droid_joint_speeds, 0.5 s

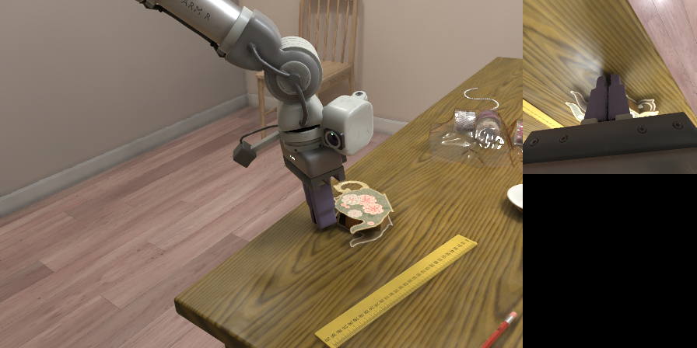R joints 24 73 -9 56 12 42 -21, 629 -319 20, 14 -8 -99, 23 97 -4, 6. Torso joints 71. Camera 261 -762 391, 46 76 -46, 83 -55 -8

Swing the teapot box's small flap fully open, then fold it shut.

[0.16, 0.10, 0.20, -0.24, -0.10, 0.17, -0.57, 1.00, 0.000]
